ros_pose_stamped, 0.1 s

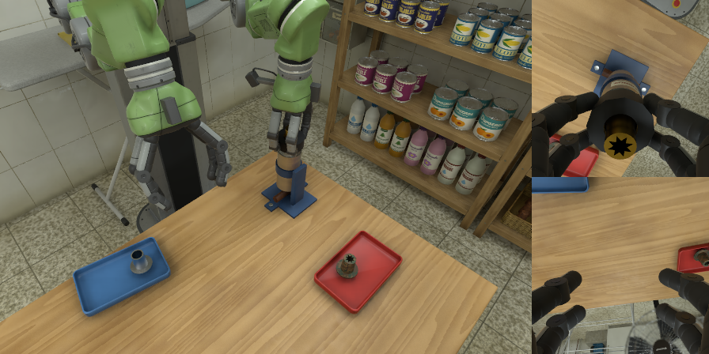R 597 -253 244, 41 -4 -91, 10 99 0, 70, tips 18 -43 147, 18 43 146, -18 43 146, -18 -43 146. L 538 2 166, 1 0 -100, -49 87 -1, 39, tips 19 27 146, 18 -27 146, -18 -28 146, -18 28 146. Base. Camera 953 -398 625, -55 45 -70, 63 78 0
right_pose: {position: {x: 0.5972, y: -0.2534, z: 0.2442}, orientation: {x: 0.051, y: 0.976, z: -0.011, w: 0.212}}
right_gripper: {position: 0.0696}
right_thumb: {thumb_x: 0.0182, thumb_y: -0.0425, thumb_z: 0.1467}
right_index: {index_x: 0.0184, index_y: 0.0430, index_z: 0.1464}
right_middle: {middle_x: -0.0184, middle_y: 0.0425, middle_z: 0.1465}
right_ring: {ring_x: -0.0184, ring_y: -0.0426, ring_z: 0.1465}
left_pose: {position: {x: 0.5376, y: 0.0019, z: 0.1659}, orientation: {x: -0.252, y: 0.968, z: -0.002, w: 0.003}}
left_gripper: {position: 0.0385}
left_thumb: {thumb_x: 0.0187, thumb_y: 0.0274, thumb_z: 0.1459}
left_index: {index_x: 0.0184, index_y: -0.0271, index_z: 0.1458}
left_middle: {middle_x: -0.0184, middle_y: -0.0277, middle_z: 0.1457}
left_ring: {ring_x: -0.0184, ring_y: 0.0283, ring_z: 0.1462}
base: {forward: 0.0000, left: 0.0000, turn_left: 0.000}

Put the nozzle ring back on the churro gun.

right_pose: {position: {x: 0.5975, y: -0.2534, z: 0.2439}, orientation: {x: 0.051, y: 0.976, z: -0.011, w: 0.212}}
right_gripper: {position: 0.0702}
right_thumb: {thumb_x: 0.0182, thumb_y: -0.0427, thumb_z: 0.1468}
right_index: {index_x: 0.0184, index_y: 0.0439, index_z: 0.1464}
right_middle: {middle_x: -0.0184, middle_y: 0.0422, middle_z: 0.1467}
right_ring: {ring_x: -0.0184, ring_y: -0.0423, ring_z: 0.1467}
left_pose: {position: {x: 0.5372, y: 0.0022, z: 0.1643}, orientation: {x: -0.006, y: 1.000, z: -0.001, w: 0.003}}
left_gripper: {position: 0.0237}
left_thumb: {thumb_x: 0.0177, thumb_y: 0.0065, thumb_z: 0.1388}
left_index: {index_x: 0.0204, index_y: 0.0029, index_z: 0.1348}
left_middle: {middle_x: -0.0164, middle_y: 0.0023, middle_z: 0.1338}
left_ring: {ring_x: -0.0164, ring_y: -0.0027, ring_z: 0.1342}
base: {forward: -0.0001, left: 0.0000, turn_left: 0.000}
